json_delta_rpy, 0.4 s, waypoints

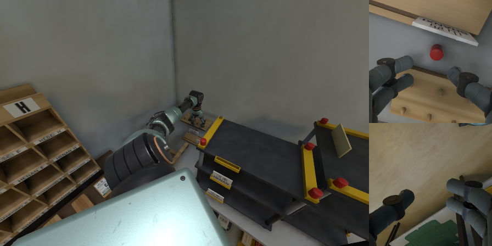R 228 -301 745, 9 -15 -98, 21 97 -13, 36, tips 0 -27 145, 12 26 147, -12 26 147. L 469 676 880, 12 2 -99, -70 71 -7, 38, tips 0 28 145, 12 -27 146, -12 -27 147. Base. Head 65 40. Camera 88 79 1489, 32 69 -64, 91 -42 0

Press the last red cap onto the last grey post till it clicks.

{"right": {"position": {"x": -0.3, "y": -0.3, "z": -0.3}, "rotation": {"roll": 0.1, "pitch": 0.1, "yaw": 0.0}, "grip": 0.29, "thumb": {"thumb_x": 0.0, "thumb_y": -0.3, "thumb_z": 0.5}, "index": {"index_x": 0.0, "index_y": 0.4, "index_z": 0.4}, "middle": {"middle_x": 0.0, "middle_y": 0.4, "middle_z": 0.4}}, "left": {"position": {"x": -5.1, "y": 8.5, "z": -13.7}, "rotation": {"roll": 0.4, "pitch": -0.2, "yaw": 2.5}, "thumb": {"thumb_x": 0.0, "thumb_y": 0.4, "thumb_z": 0.1}, "index": {"index_x": 0.0, "index_y": 0.2, "index_z": 0.0}, "middle": {"middle_x": 0.0, "middle_y": 0.1, "middle_z": 0.0}}, "base": {"forward": -0.1, "left": 0.1, "turn_left": 0.0}, "head": {"pan": -0.4, "tilt": 0.1}}
